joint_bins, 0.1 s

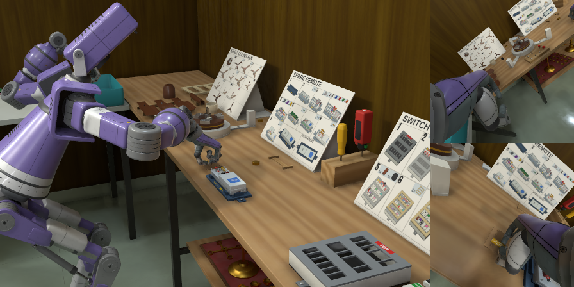R joints 111 69 -85 127 49 -68 63, 505 -227 8, 0 0 -100, 100 4 0, 0, tips 18 35 106, 19 55 107, 6 44 63, -10 43 55. L joints 148 135 -61 130 113 -97 -5, 199 440 202, 0 0 -100, -100 9 0, 8, tips 18 -30 106, 18 -64 108, 6 -43 74, -10 -41 66. Torso joints 286. Base. Camera -70 -1825 696, 33 88 -34, 93 -36 -3

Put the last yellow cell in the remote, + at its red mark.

134 128 133 129 138 121 124 0 128 128 128 128 128 128 128 128 128 128 128 128 128 128 128 128 128 128 128 22 128 128 128 128 128 128 128 128 128 128 128 128 128 128 128 128
